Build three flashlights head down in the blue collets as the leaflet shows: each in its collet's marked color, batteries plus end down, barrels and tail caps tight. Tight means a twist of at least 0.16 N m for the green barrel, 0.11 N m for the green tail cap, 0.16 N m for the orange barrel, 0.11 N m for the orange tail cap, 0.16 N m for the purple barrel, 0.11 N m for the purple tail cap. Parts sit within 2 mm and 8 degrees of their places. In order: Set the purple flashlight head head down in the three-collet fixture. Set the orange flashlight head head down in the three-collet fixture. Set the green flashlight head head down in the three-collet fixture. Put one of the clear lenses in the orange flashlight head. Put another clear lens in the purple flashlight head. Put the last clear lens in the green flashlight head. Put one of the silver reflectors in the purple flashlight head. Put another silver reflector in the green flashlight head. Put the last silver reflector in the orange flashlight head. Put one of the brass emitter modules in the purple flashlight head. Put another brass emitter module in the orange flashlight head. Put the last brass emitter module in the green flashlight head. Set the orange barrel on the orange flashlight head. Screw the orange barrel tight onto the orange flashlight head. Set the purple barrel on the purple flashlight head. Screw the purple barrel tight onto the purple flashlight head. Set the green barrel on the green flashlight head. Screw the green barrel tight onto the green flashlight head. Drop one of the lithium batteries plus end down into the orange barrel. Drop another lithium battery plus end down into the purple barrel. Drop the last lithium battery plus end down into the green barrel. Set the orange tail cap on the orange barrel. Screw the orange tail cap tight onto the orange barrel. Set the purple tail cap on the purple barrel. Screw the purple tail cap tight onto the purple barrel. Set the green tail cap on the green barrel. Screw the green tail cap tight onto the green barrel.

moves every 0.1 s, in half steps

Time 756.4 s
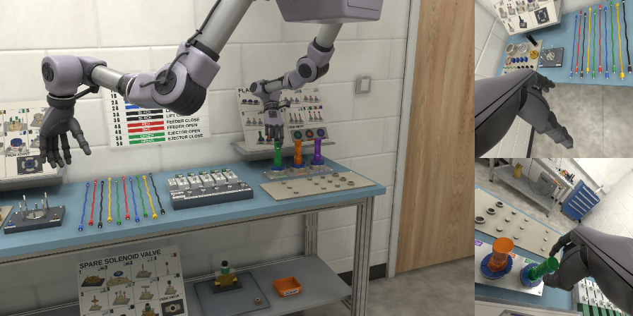C516 R536596640499600500516500401022t515521624i523572625m505543574r489540566l473538559e561516598 L388563487532593481578463449096t515512623i526395624m505394625r484394622l460398603e465518450

R499498496500438497500
R500498497500466497500
R500498500
hold
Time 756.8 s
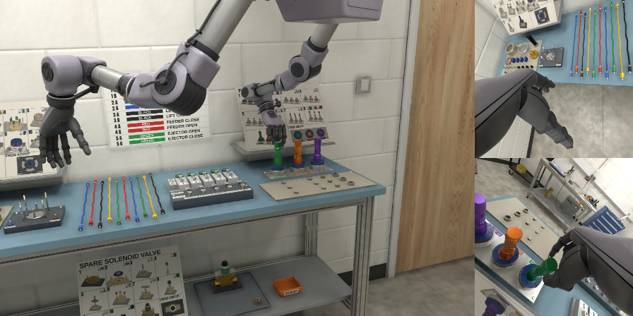C516 R536596639500600500544500410022t515521624i523572625m505543574r489540566l473538559e555516596 L388563487532593481578463449096t515512623i526395624m505394625r484394622l460398603e465518450

hold
Rt500501500
R499500501500502500500t500504500i500496500
hold
Rt500504500i500496500
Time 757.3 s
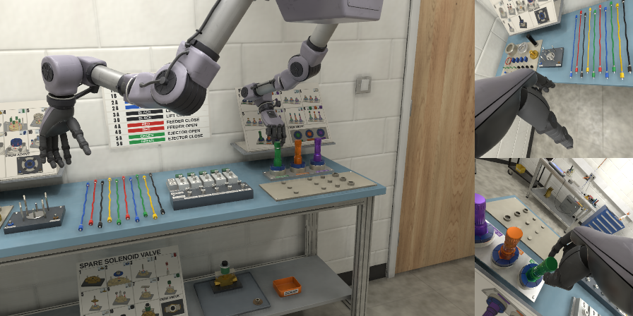C516 R535595639500600500543500410017t515524624i522569625m505543574r489540566l473538559e555516596 L388563487532593481578463449096t515512623i526395624m505394625r484394622l460398603e465518450

Rt500504500i500496500
R501500499500504500500i500496500
R500500500500522500500t500499500i500500501
R499500501500544500500t501503499i500496499m500500499
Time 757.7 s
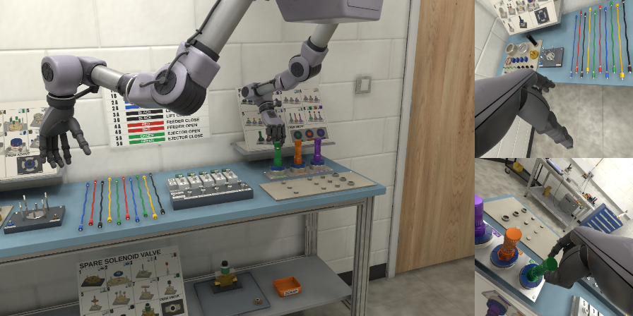C516 R535596639500600500538500407015t515526624i522567626m505543574r489540566l473538559e556516597 L388563487532593481578463449096t515512623i526395624m505394625r484394622l460398603e465518450

R498500504500572500500t501508498i499492497m500500497r500500497l500500498
R501500504500596500500t501511498i499489497
R504500504500610500500t501510498m500500497r500500497l500500498
R503500503499614501500t502511498m500500497r500500497l500500498
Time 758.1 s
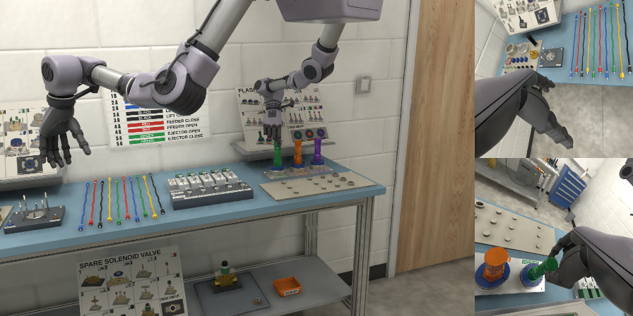C516 R535596640501600501478501402012t514528624i522566625m505544571r489540563l473538557e570518599 L388563487532593481578463449096t515512623i526395624m505394625r484394622l460398603e465518450

R503500503499616501500i499490497m500500497l500500498
R503500503500618503500m500500497r500500497l500500498
R504500502500614503500m500500497r500501497l500500498
R504502502500616503500
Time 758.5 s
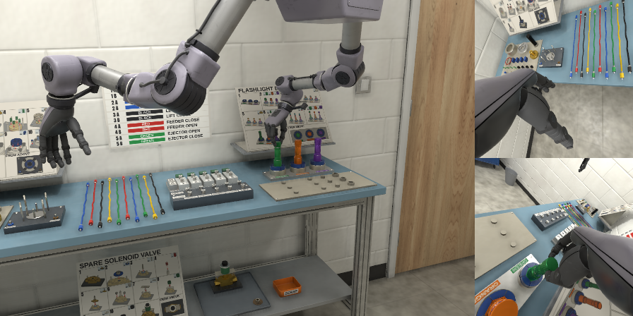C516 R536595640502600500419501441012t514528624i522566625m505544568r489540560l473538555e596521593 L388563487532593481578463449096t515512623i526395624m505394625r484394622l460398603e465518450

R506502500501614501500m500500497r500501497l500501498
R504502499501614501500
R506502497501612501500
R503502497504610502500t503510497m500501498r500501499l500501498
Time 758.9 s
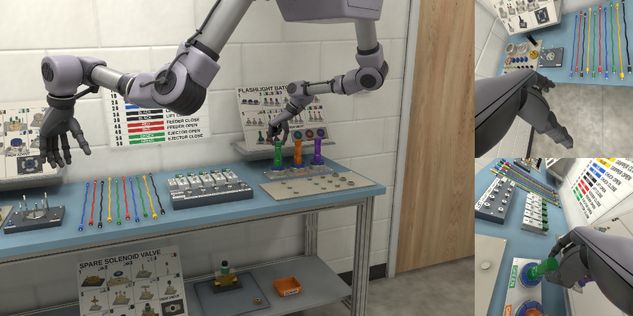C516 R537596641501600498404502526012t514528624i522566625m505544564r488542556l473539553e610524578 L388563487532593481578463449096t515512623i526395624m505394625r484394622l460398603e465518450

R503502497503610500500
R502502496503610500500
R502502496503610497500
R500502494503614497500
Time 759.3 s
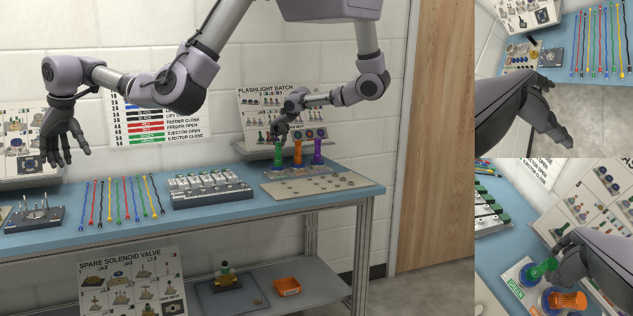C516 R537596640500600498449502586013t514528624i522566625m505545563r488543556l472540551e603530561 L388563487532593481578463449096t515512623i526395624m505394625r484394622l460398603e465518450

R500502494503614497500
R500502494503614497500
R499502496502614496500
R497500494502616496500
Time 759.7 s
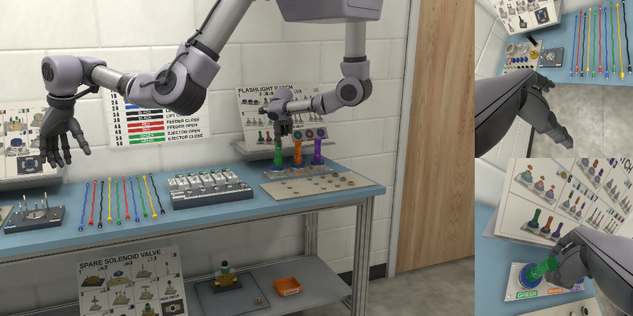C516 R537596639499600499527501596013t514528624i522566625m505545563r488543556l472540551e586533556 L388563487532593481578463449096t515512623i526395624m505394625r484394622l460398603e465518450

R496500496502616496500
R496500496499614496500
R497500497499614496500
R497500497499616496500
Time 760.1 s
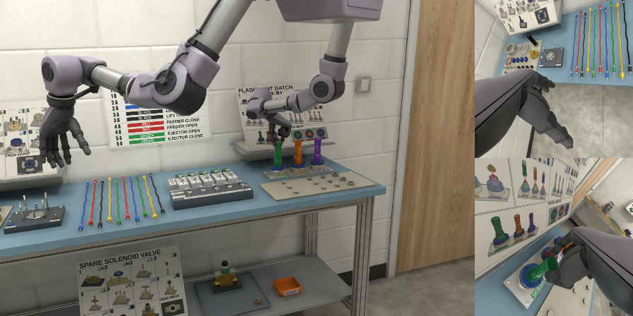C516 R537596639499600500588501547013t514527624i522566625m505545563r488543556l472540551e566531565 L388563487532593481578463449096t515512623i526395624m505394625r484394622l460398603e465518450

R496500498499614496500
R496500498497610497500
R497498500497596497500
R499498499497572497500
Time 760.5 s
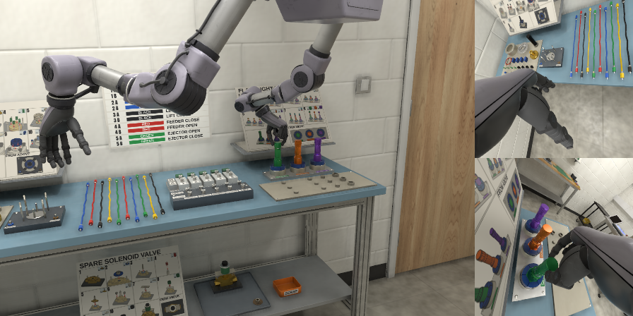C516 R536596639500600501596500473013t514527624i522566625m505545563r488543556l472540551e554524581 L388563487532593481578463449096t515512623i526395624m505394625r484394622l460398603e465518450

R500498497499540499500
Rt504509498i499492498l500501500
R501500499499504501500t503505499i499495499
R500500500t503504499i500496499m500500502r500500501l500500501
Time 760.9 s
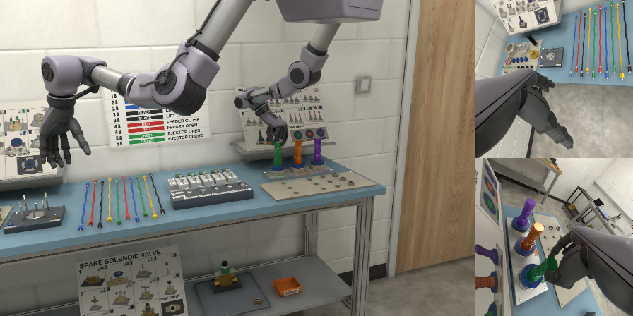C516 R536596638500600500590500456013t515527624i522566626m505545563r488543556l472540551e553521585 L388563487532593481578463449096t515512623i526395624m505394625r484394622l460398603e465518450

Rm500500503r500499502l500499502
Rt501504500i499496499
Rt500502500i500499500m500500499r500501500l500500499
R500500500500498500500t499500500i500501500m500500498r500501498
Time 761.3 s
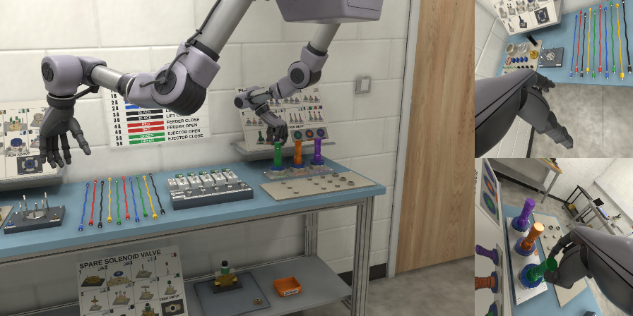C516 R536596638500600500590500456014t516526624i522567626m505545565r488542557l472540552e553521585 L388563487532593481578463449096t515512623i526395624m505394625r484394622l460398603e465518450

Rm500500498l500501499
R500500500500498500500t500499500i500501500
R500500500500484500500i500501500
R501500499500462500500t500498500i500502500
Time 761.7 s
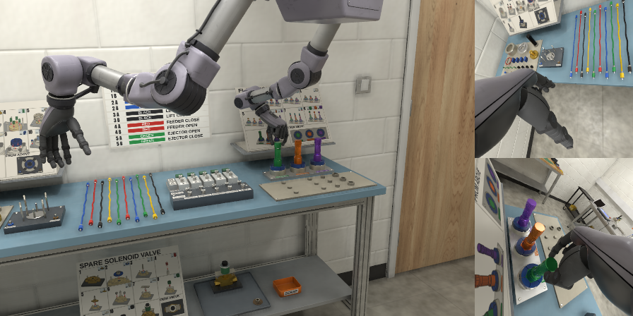C516 R536596639500600500592500460016t515525624i522568626m505545563r488543555l472540551e553522584 L388563487532593481578463449096t515512623i526395624m505394625r484394622l460398603e465518450

R503502497500432500500t500496500i500504500
R504502499500406500500
R504502499500392500500m500499503r500499503l500499502
R504502499503386500500i500501500m500500506r500498506l501498505
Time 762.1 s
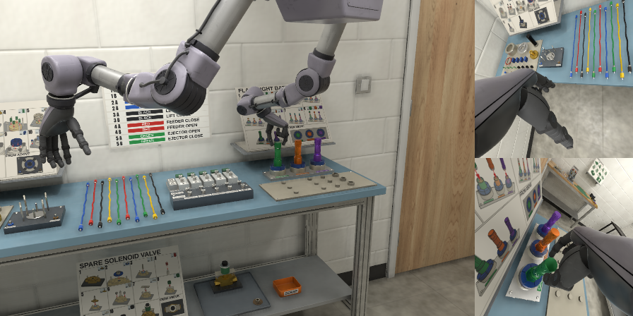C516 R536596638500600499600500508022t515522624i523572626m505545563r488543556l472540551e560528572 L388563487532593481578463449096t515512623i526395624m505394625r484394622l460398603e465518450

R504500502503384500500t500499500m500499507r500498508l501498506
R504500502501384501500m500500506l500499505
R504500502501384501500m500500505r500500504l500499503
R504500502501384501500r500500502
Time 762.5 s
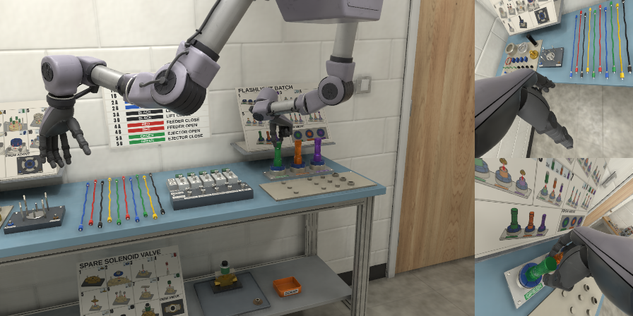C516 R537596639501600499554501584022t515521624i523572626m505544572r489540564l473538558e577533558 L388563487532593481578463449096t515512623i526395624m505394625r484394622l460398603e465518450

R504500504501386501500m500500502r500500502
R501500507501388504500l500500501
R503500506501384504500
R500498506500386503500
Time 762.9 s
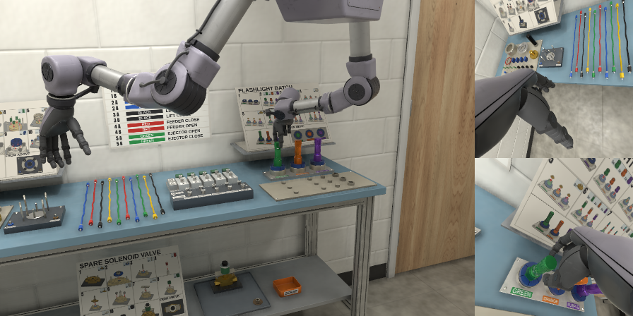C516 R538596639501600499477501597022t515521624i523572626m505544574r489540566l473538559e596532556 L388563487532593481578463449096t515512623i526395624m505394625r484394622l460398603e465518450

R498498504500386503500
R497498506498388504500
R498498504498392504500
R496496504498390504500
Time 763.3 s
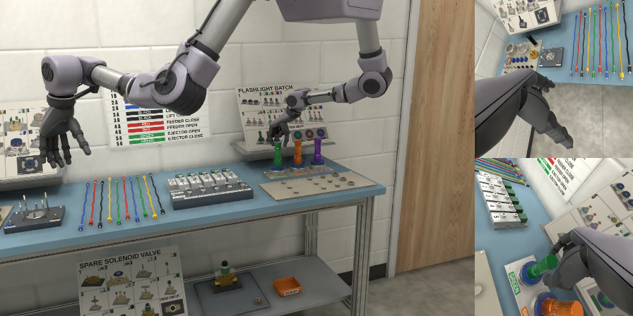C516 R537596640502600500415501553022t515521624i523573626m505544574r489540566l473538560e609527570 L388563487532593481578463449096t515512623i526395624m505394625r484394622l460398603e465518450

R494496503497388503500
R494496503497384503500
R494496503497384503500
R494496500497384503500
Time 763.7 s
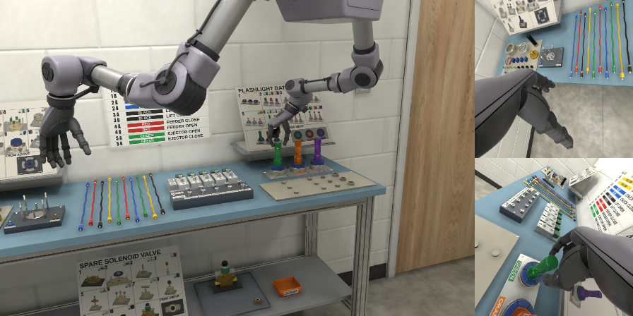C516 R537596640501600501403502477022t515521624i523573626m505544574r489540566l473538560e605522587 L388563487532593481578463449096t515512623i526395624m505394625r484394622l460398603e465518450

R493496498496384501500
R493496498496384501500
R494496497497384500500
R496498496499386499500
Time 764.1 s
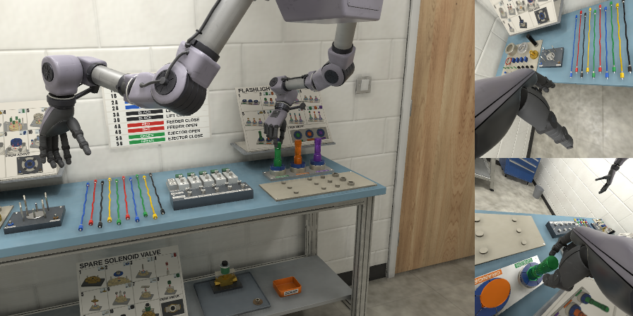C516 R536596640499600501449501414022t515521624i523573626m505544574r489540566l473538560e582520597 L388563487532593481578463449096t515512623i526395624m505394625r484394622l460398603e465518450

R495498494499386499500
R497496494497386497500
R497496494499400496500
R499498496500422497500
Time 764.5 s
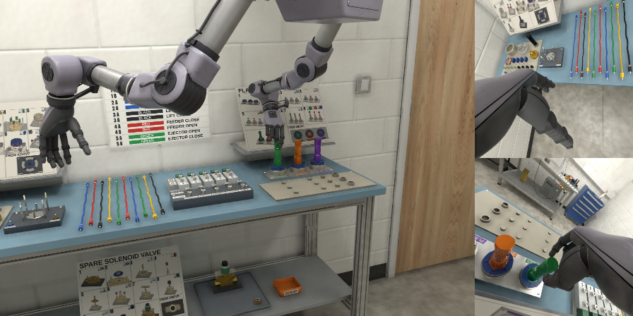C516 R536596639499600500515500401022t515521624i523573626m505544574r489540566l473538560e559516598 L388563487532593481578463449096t515512623i526395624m505394625r484394622l460398603e465518450

R500498497500450497500
hold
hold
hold
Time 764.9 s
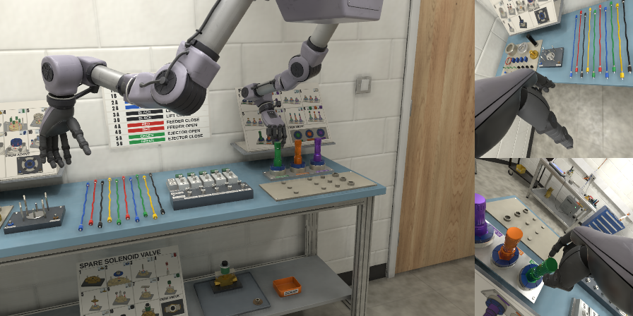C516 R536596639500600500544499410022t515521624i523573626m505544574r489540566l473538560e555516596 L388563487532593481578463449096t515512623i526395624m505394625r484394622l460398603e465518450

R499500501t500502500i500498500
R496500501t500505500i500495500
Ri500495500
Rt500504500i500495500
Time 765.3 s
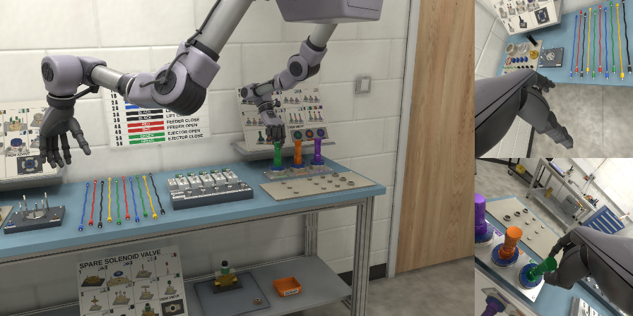C516 R535596639500600500543499410016t515525624i522568626m505544574r489540566l473538560e554515596 L388563487532593481578463449096t515512623i526395624m505394625r484394622l460398603e465518450

Rt500504500i500494500
R500500500500504500500i500499500
R500500500500522500500i500496499
R501500501500544500500t500506498i499492497m500500498r500500498l500500498
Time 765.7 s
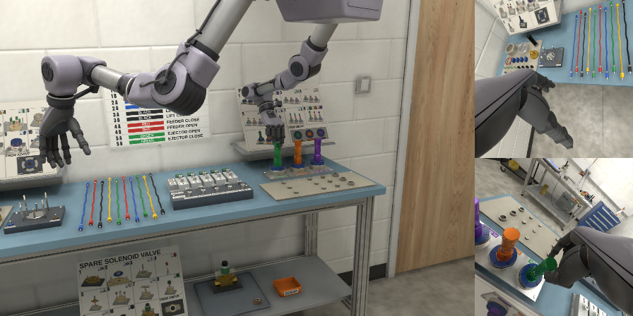C516 R535596639501600500538500407014t515526624i522567626m505544574r489540566l473538560e555515597 L388563487532593481578463449096t515512623i526395624m505394625r484394622l460398603e465518450

R501500504500572500500t501510497i499487496m500500497r500500497
R500502506501596501500t502510497m500500497r500500497l500500497
R503500506501612501500t503511498m500500497r500500497
R503500503499614501500m500500497r500500497l500500498
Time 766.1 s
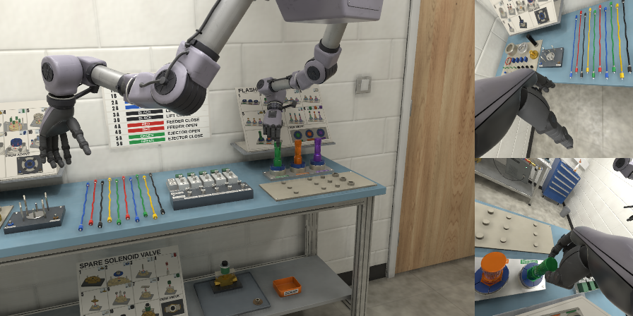C516 R535596640501600501468501405013t514527624i522565625m505544570r489540562l473538556e570518599 L388563487532593481578463449096t515512623i526395624m505394625r484394622l460398603e465518450

R503500503499616501500m500500497r500500497l500500498
R503500503500614503500
R504502502500614503500m500500497r500501497l500500498
R506502503500616503500
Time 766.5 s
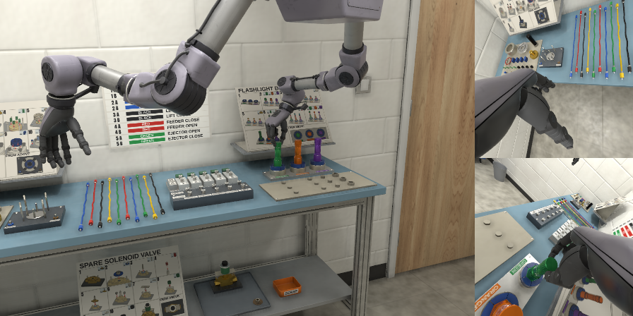C516 R536596640502600500409501458013t514527624i522565625m505544566r488541558l473538554e596521593 L388563487532593481578463449096t515512623i526395624m505394625r484394622l460398603e465518450

R504502502501616501500t504511497m500500497r500501497l500501498
R506502500501614501500
R504502496503614503500m500501498r500501499l500501498
R506502497504610502500
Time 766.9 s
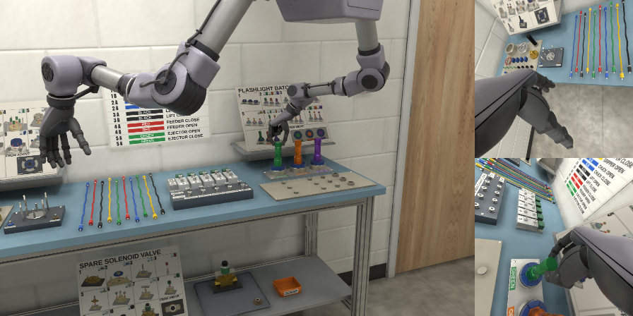C516 R537596641501600499404501527013t515527624i522565625m505544564r488542556l473539552e610524578 L388563487532593481578463449096t515512623i526395624m505394625r484394622l460398603e465518450

R503502497503608500500
R502502496503612500500l500501499
R502502496501612499500
R500502494503614497500
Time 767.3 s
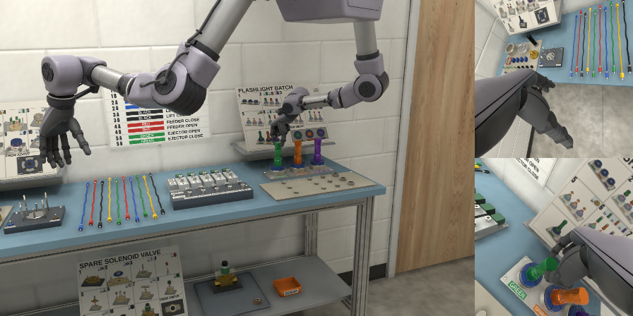C516 R537596640500600498458501591013t515527624i522565625m505545563r488542556l472540551e603530561 L388563487532593481578463449096t515512623i526395624m505394625r484394622l460398603e465518450

R499502496503614497500
R499502493503614497500
R499502496502618496500
R499502496502614496500
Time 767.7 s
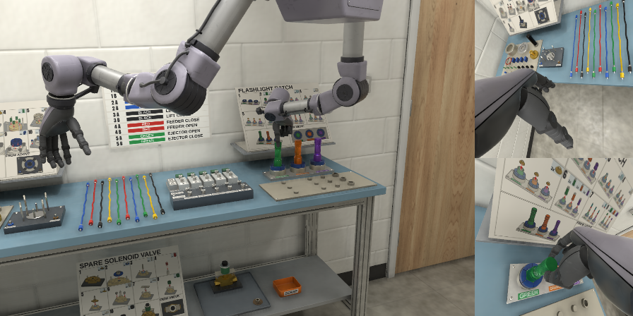C516 R537596639499600499537501593013t515527624i522565625m505545563r488542556l472540551e585533556 L388563487532593481578463449096t515512623i526395624m505394625r484394622l460398603e465518450

R496500496500616497500
R496500496500616497500
R497500497499614496500
R497500497499614496500
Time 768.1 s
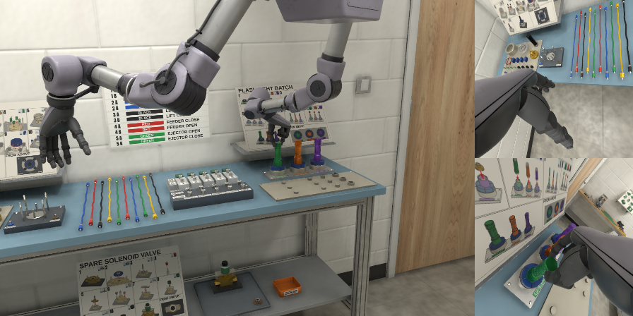C516 R537596639499600500588501547013t515527624i522565625m505545563r488542556l472540551e566531565 L388563487532593481578463449096t515512623i526395624m505394625r484394622l460398603e465518450

R496500498497614497500
R494500500497614497500
R497500500497594497500
R499498499499570499500
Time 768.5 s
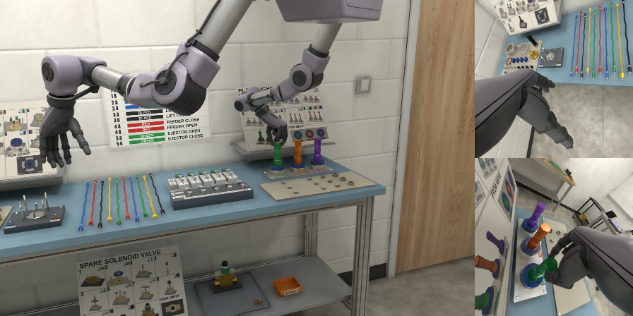C516 R536596639500600501595500468013t515527624i522565625m505545563r488542556l472540551e554524581 L388563487532593481578463449096t515512623i526395624m505394625r484394622l460398603e465518450

R499500499499542499500
R499500499
hold
hold
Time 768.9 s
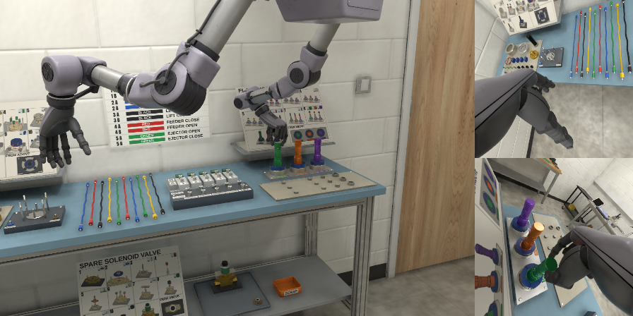C516 R536596638500600500590500456013t515527624i522565625m505545563r488542556l472540551e553521585 L388563487532593481578463449096t515512623i526395624m505394625r484394622l460398603e465518450

hold
Rt502509498i499491498
R500500500500498500500t501504499i500496499
Rt500499500i500500499
R500500500500496500500i500501500
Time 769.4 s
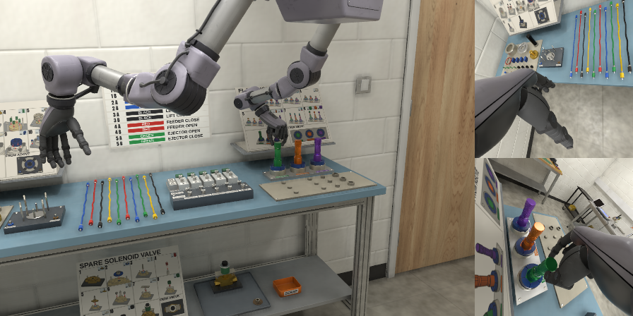C516 R536596638501600500590500457015t515526624i522567625m505545563r488542556l472540551e553521585 L388563487532593481578463449096t515512623i526395624m505394625r484394622l460398603e465518450

R500500500500480500500t500499500
R501500499499456501500t500499500i500501500
R503502497499426501500t500498500i500502500
R504502499501404501500t500496500i500504500
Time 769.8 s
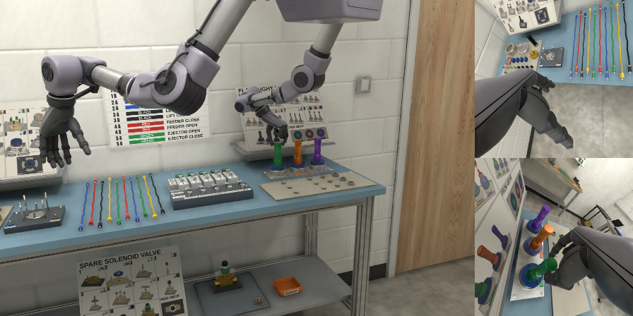C516 R536596638500600499600500493018t515524624i522569625m505545563r488542556l472540551e555525579 L388563487532593481578463449096t515512623i526395624m505394625r484394622l460398603e465518450

R504502499503390500500m500499502r500499502l500499502
R504502499503386500500m500499506r500499505l500499504
R504500502500386500500i500501500m500499507r500499505l500499504
R504500502500384500500i500501500m500500506r500499506l500499505
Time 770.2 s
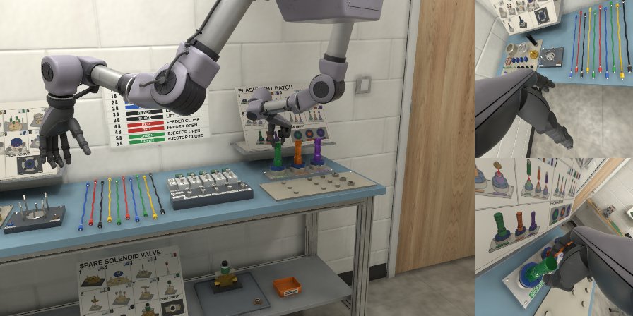C516 R537596638501600499575500566022t515521624i523572626m505543570r489541561l473538555e568532563 L388563487532593481578463449096t515512623i526395624m505394625r484394622l460398603e465518450

R504500504501384501500m500500505r500499505l500499505
R504500504503384503500
R504500504503384503500m500500502
R501500504501386504500r500500501
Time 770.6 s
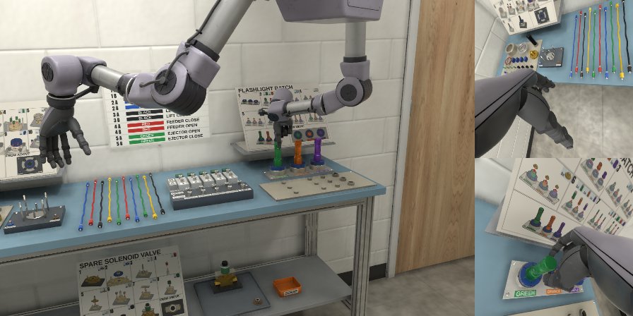C516 R538596639502600500503500600022t515521624i523572626m505543574r489540566l473538559e588533555 L388563487532593481578463449096t515512623i526395624m505394625r484394622l460398603e465518450

R501500504500386503500
R500498506500384503500
R498498504500388503500
R497498506498390504500
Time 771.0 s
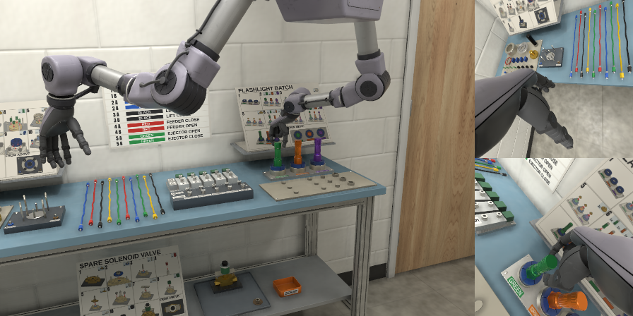C516 R537596640502600500431501572022t515521624i523572626m505543574r489540566l473538559e605530562 L388563487532593481578463449096t515512623i526395624m505394625r484394622l460398603e465518450

R496498504498390504500
R496496504498390504500
R494496503497390503500
R494496503497388503500
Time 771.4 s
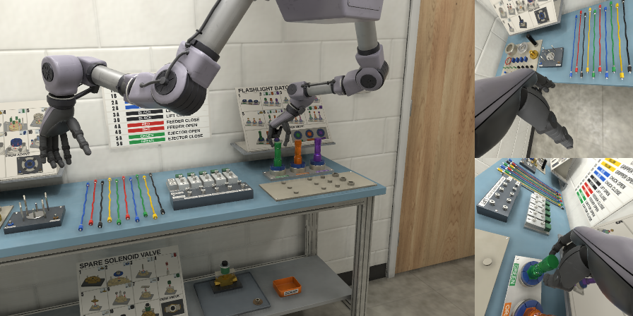C516 R537597640502600501400501502022t515521624i523572626m505543574r489540566l473538559e610523580 L388563487532593481578463449096t515512623i526395624m505394625r484394622l460398603e465518450

R494496503497386503500
R494496500496386501500
R493496498496386501500
R492496497497386500500
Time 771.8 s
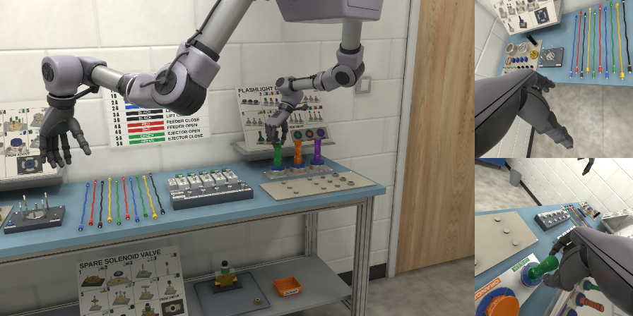C516 R536596640500600501429501429022t515521624i523573626m505543574r489540566l473538559e593521594 L388563487532593481578463449096t515512623i526395624m505394625r484394622l460398603e465518450

R494496497497384500500
R496498496497386497500
R496496496497386497500
R496496493499388499500
